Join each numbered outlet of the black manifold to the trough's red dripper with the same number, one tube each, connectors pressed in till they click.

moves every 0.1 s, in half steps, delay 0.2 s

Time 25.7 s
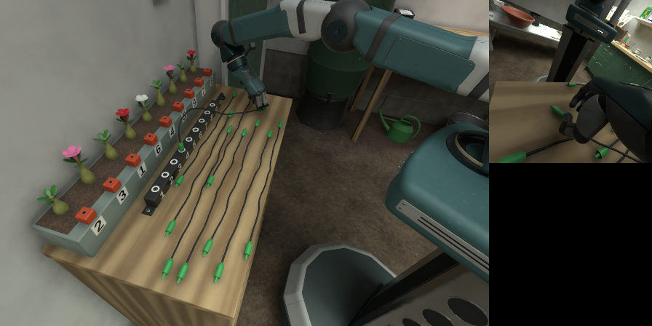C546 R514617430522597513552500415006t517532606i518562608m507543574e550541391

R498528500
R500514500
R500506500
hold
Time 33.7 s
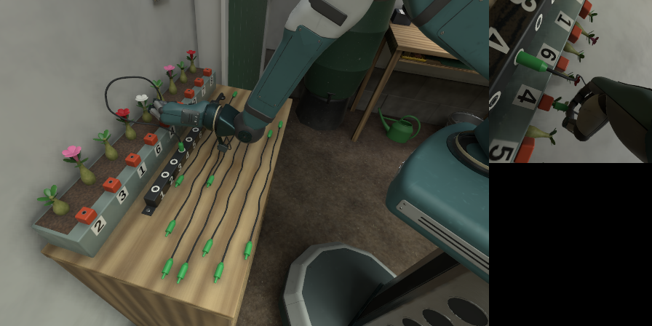C546 R448589387436513575425468442000t517541606i519550608m507545562e543509355

R500528500
hold
hold
hold
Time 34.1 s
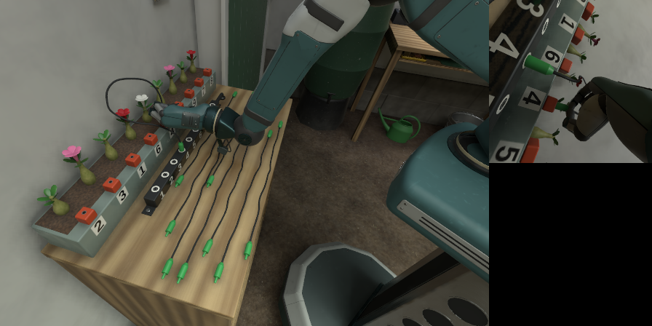C546 R448591387435512575426468442000t517541605i519550608m507545562e542510356

R500510500
R500502502500500500500t502508495i502492493m500500502
Rt501498500i500503498m500498506
Rt501491501i499511500m500499508
R500502500t501489502i499512501
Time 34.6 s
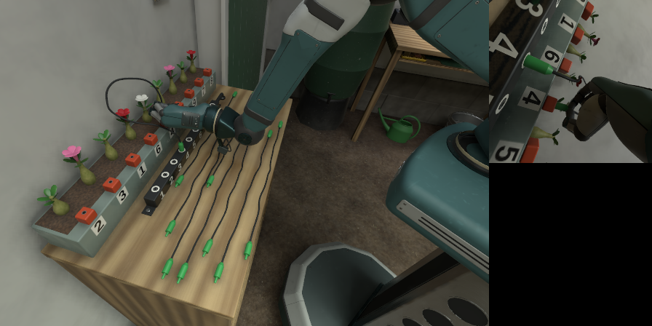C546 R448590387435513575426467442000t517541605i519551608m507545563e542510356

R501498498t501490502i498511501m499500503
R511488487t500495500i499506500m499500505
R527480475500496500500t500499500i500501500
R549470463491496498500t500501500m500500502
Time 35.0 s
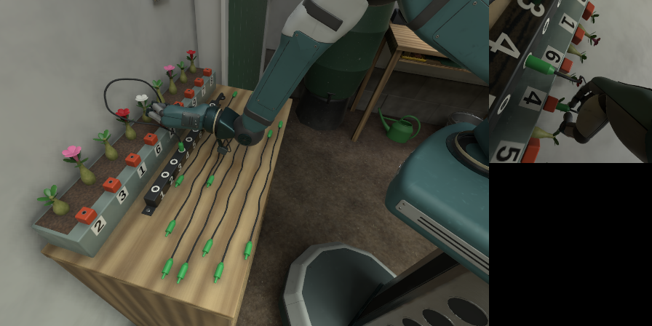C546 R448590386435512575426468442008t518530607i518563608m506544571e542509355

R569468461481496496500i500498500m500500501
R590476464466496496500
R601488467453498495500
R599494468447500492500
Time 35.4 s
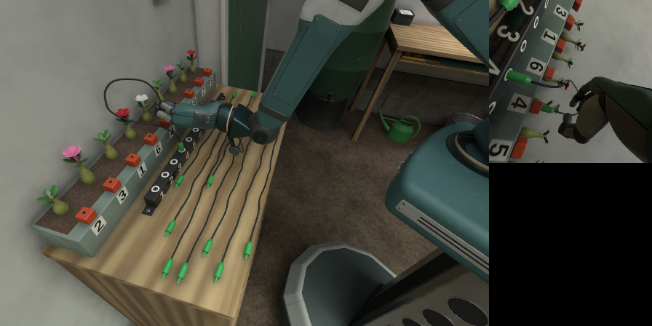C546 R460585379433520572427463442008t518531607i518563608m506543574e550497352

R586498465442502489500
R549502457438502490500
R512506450437500489500
R489510447437502487500
